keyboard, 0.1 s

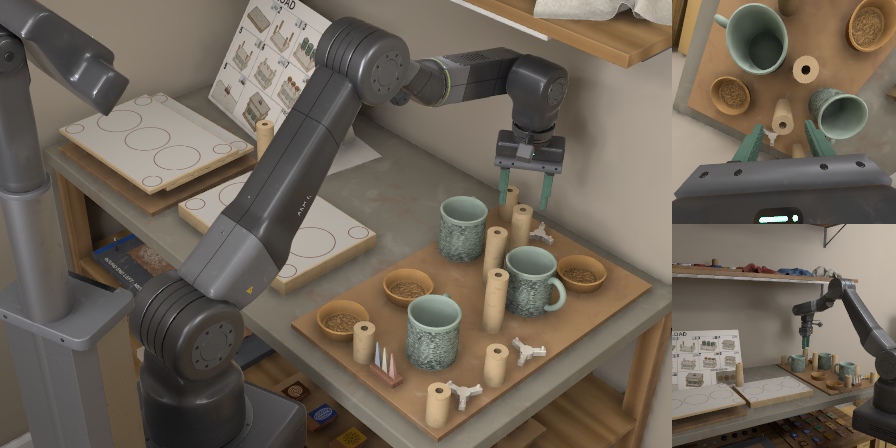R 329 997 1464, 0 100 0, -98 0 22, 58. Base. Camera 1142, 0 58 81, 100 -1 0

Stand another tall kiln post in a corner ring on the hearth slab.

> f14
